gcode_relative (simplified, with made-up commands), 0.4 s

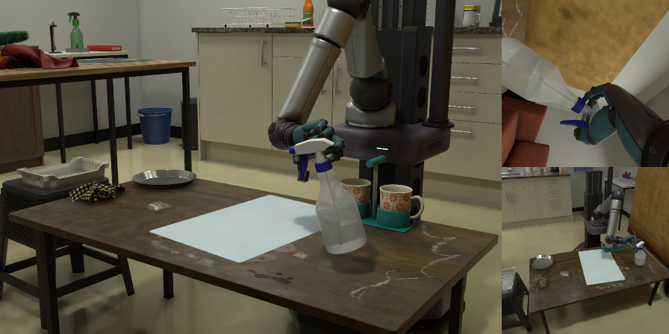R 594 143 657, 93 34 -11, -31 91 27, 53, tips 13 13 124, 24 83 126, 7 77 125, -10 43 56, -22 42 51. Base. Camera 1644 780 916, -78 -59 -22, -60 80 0

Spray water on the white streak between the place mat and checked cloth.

G91 G1 X-1.0 Y-75.5 Z-4.1 A7.6 B2.9 C-8.6 S37.6
M100 (thumb) 1.2 -0.1 0.0
